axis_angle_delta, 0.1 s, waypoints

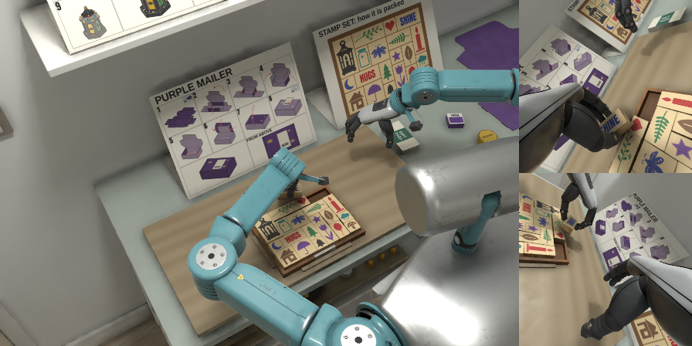R 535 -239 136, 0 0 -100, 82 57 0, 84, tips 15 -3 124, 21 96 125, 4 96 125. L 568 2 95, -1 1 -100, -82 57 1, 27, tips 15 -25 124, 21 -67 125, 4 -67 125. Base. Camera -128 547 1182, 55 -36 -76, -60 -80 -5

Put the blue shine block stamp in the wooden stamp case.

right position: 0.0 0.0 0.0; rotation: 0.37 0.72 0.59 0.3; gripper: 8.4; thumb: 0.0 0.0 0.0; index: 0.0 0.0 0.0; middle: 0.0 0.0 0.0
left position: -3.0 -6.6 -0.9; rotation: -0.02 -0.03 1.00 25.8; gripper: 1.2; thumb: 0.0 -0.9 -0.2; index: 0.0 0.6 -0.1; middle: 0.0 0.3 -0.1
base: 0.0 0.1 0.0
